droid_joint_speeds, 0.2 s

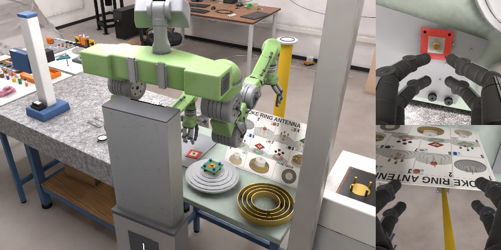R joints 2 26 84 7 111 158 19, 591 -213 344, 0 0 -100, 0 100 0, 100, tips 18 -58 146, 18 58 147, -18 58 147, -18 -58 147. L joints -10 -19 64 63 53 -138 71, 463 126 102, -2 0 -100, -99 -15 2, 20, tips 18 18 146, 18 -18 147, -18 -18 146, -18 18 146. Torso joints 827. Base. Camera -971 -641 1139, 76 41 -50, 47 -88 -2

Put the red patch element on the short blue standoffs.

[0.00, -0.01, 0.01, 0.00, 0.00, 0.00, 0.00, 0.20, 0.000, 0.000, 0.000, 0.000, 0.000, 0.000, 0.000, 0.000, 0.000, 0.000, 0.000, 0.000, 0.04, 0.15, -0.45, 0.05, -0.33, 0.47, -0.60, 0.84, 0.000, 0.000, 0.000, 0.000, 0.000, 0.000, 0.000, 0.000, 0.000, 0.000, 0.000, 0.000, 0.000, 0.000, 0.000, 0.00]
